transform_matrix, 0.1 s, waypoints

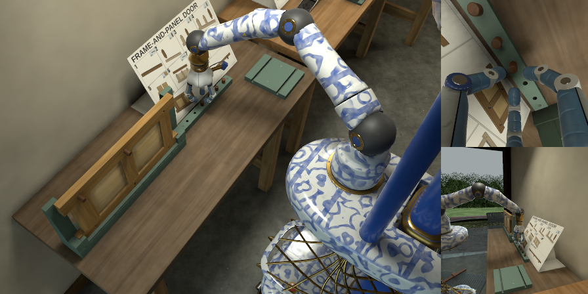R 659 -52 74, -1 -1 -100, -55 83 0, 27, tips 0 -22 146, 18 10 146, -19 11 146. Base. Camera -23 717 1242, 35 -45 -82, -79 -62 0
matrix: -0.833 -0.553 -0.006 0.659 -0.553 0.833 -0.008 -0.052 0.010 -0.003 -1.000 0.074; gripper: 0.027; thumb: 0.000 -0.022 0.146; index: 0.018 0.010 0.146; middle: -0.019 0.011 0.146
base: 0.000 0.000 0.000

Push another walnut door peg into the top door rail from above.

matrix: -0.829 -0.559 -0.001 0.659 -0.559 0.829 -0.005 -0.053 0.003 -0.004 -1.000 0.066
base: -0.001 0.000 0.001
